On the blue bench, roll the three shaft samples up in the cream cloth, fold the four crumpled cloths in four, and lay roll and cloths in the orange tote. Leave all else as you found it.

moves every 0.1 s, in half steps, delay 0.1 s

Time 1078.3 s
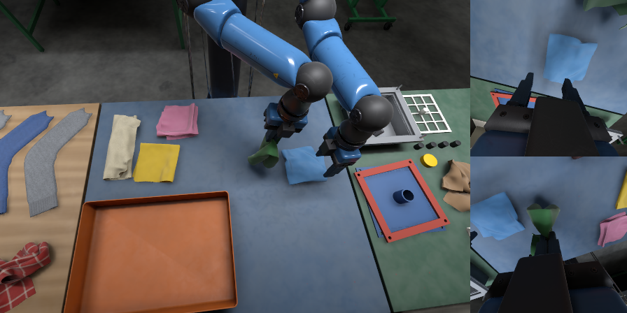C567 R534637321486599500401486502006e485573376 L577646304501599489488511599060e559587389

hold
hold
hold
hold
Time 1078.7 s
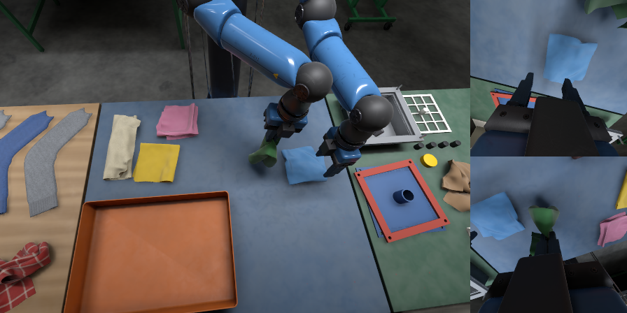C567 R534636321486599500401486502006e485573376 L576646304501599489488511599060e559587389

hold
hold
hold
hold
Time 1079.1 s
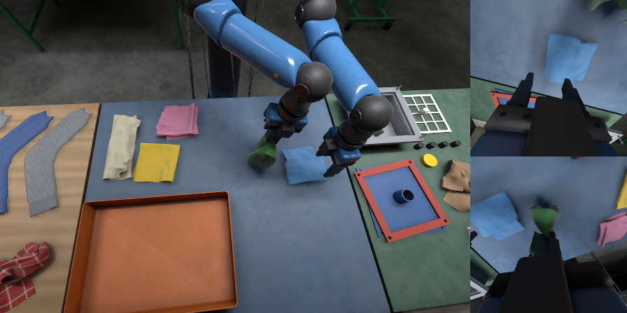C567 R534637321486599500401486502006e485573376 L576646304501599489488511599060e559587389

R500500500
hold
hold
R500498500
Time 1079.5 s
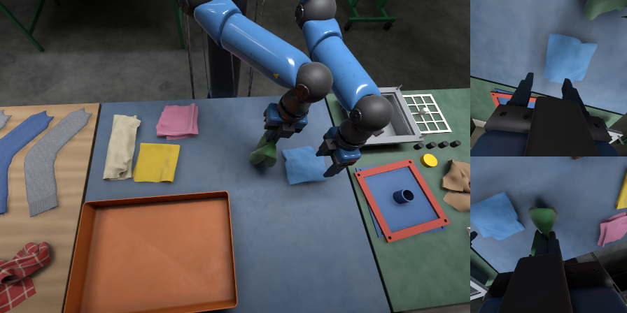C567 R534637321486599500401486502006e485573376 L576646304501599489488511599060e559587389

hold
hold
hold
hold
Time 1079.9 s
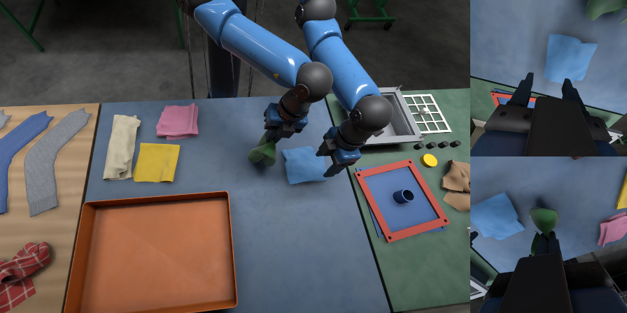C567 R534636321486599500401486502006e485573376 L576646304501599489488511599060e559587389

hold
hold
hold
hold
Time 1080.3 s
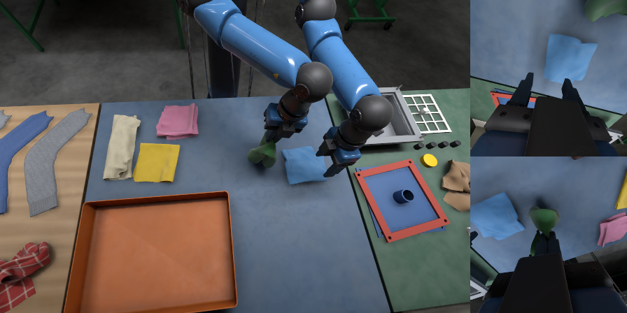C567 R534636321486599500401486502006e485573376 L576646304501599489488511599060e559587389

hold
hold
hold
R500500500500500500507
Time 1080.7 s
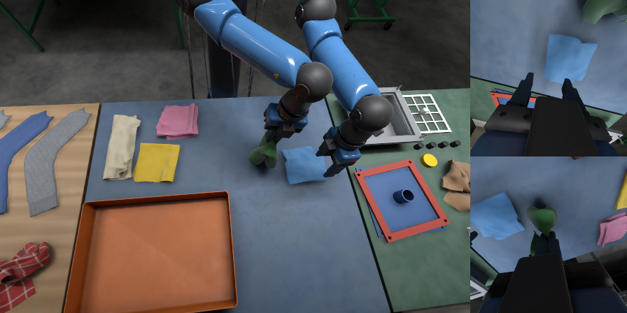C567 R534636321486599500401486502006e485573376 L576646304501599489488511599060e559587389

R500500500500500500507
hold
hold
R500500500500500500507
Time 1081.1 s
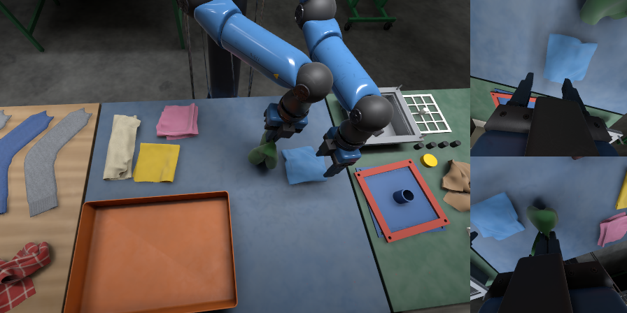C567 R534637321486599500401486502006e485573376 L577646304501599489488511599060e559587389

hold
hold
hold
hold
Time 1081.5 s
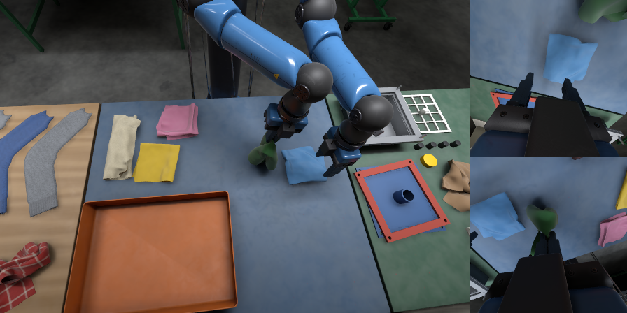C567 R534637321486599500401486502006e485573376 L576646304501599489488511599060e559587389

hold
hold
hold
hold
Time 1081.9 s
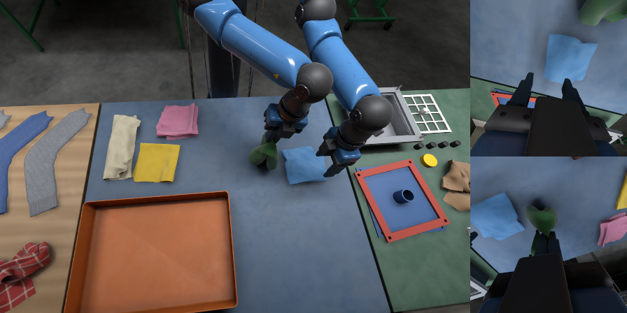C567 R534637321486599500401486502006e485573376 L576646304501599489488511599060e559587389

hold
hold
hold
hold
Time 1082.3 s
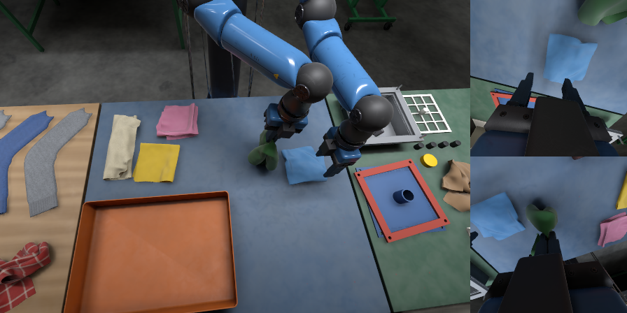C567 R534637321486599500401486502006e485573376 L576646304501599489488511599060e559587389

R499498503
hold
hold
R500500500
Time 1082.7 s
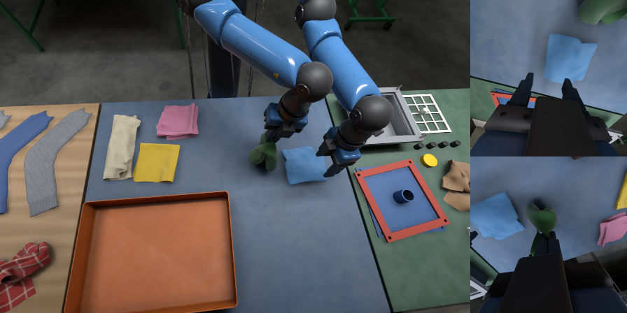C567 R534636321486599500401486502006e485573376 L576646304501599489488511599060e559587389

hold
hold
hold
hold
